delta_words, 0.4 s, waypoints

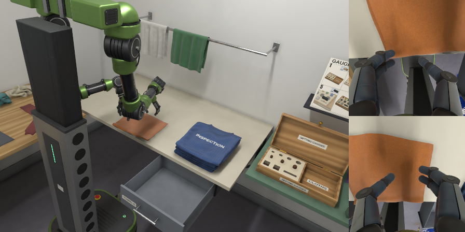R -76 950 1534, 14 99 4, 92 -12 -37, 50, tips 0 -34 145, 12 33 146, -12 33 147. L -245 950 1461, -2 99 14, 70 11 -71, 50, tips 0 34 146, 12 -33 147, -12 -33 147. Base. Camera 1854, 4 53 84, 100 -8 0

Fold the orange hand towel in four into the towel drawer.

R left 26 down 44 away 62 tipnear 1 cw 17 tipleft 8 close 1t500500500i500500500m500500500 L right 45 down 44 near 21 tipnear 8 ccw 19 tipright 2 open 1t500500500i500500500m500500500 B500500500
